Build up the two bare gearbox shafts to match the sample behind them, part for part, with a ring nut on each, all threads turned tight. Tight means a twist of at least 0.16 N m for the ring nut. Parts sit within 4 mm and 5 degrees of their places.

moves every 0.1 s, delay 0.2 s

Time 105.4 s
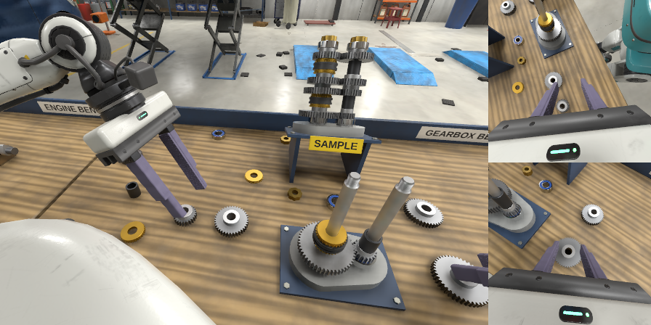C540 R602600301483583553595500531054e623542191 L480577319542589482461500408057e385538302 E540540

R500507500
R500514500
R500514500
R500509500
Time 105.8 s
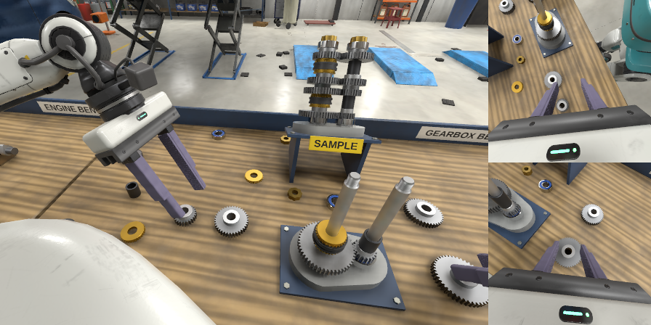C540 R602601301483583553595500531054e623543191 L479577319542589482461500408057e385538302 E540540

R500505500
hold
R500500500
R500500500500500500460
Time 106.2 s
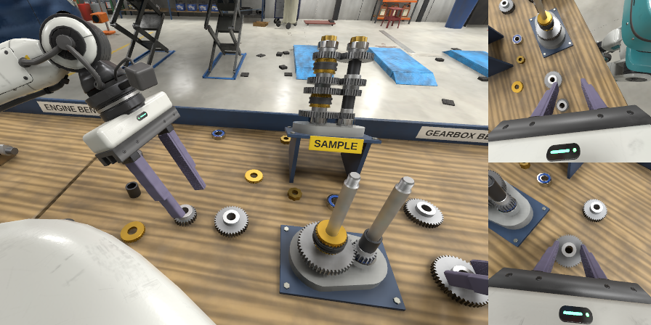C540 R602605301483583553595500531054e622544191 L479577319542589482461500408057e385538302 E540540

R500500500500500500460
R500500500500500500460
R500500500500500500460
hold
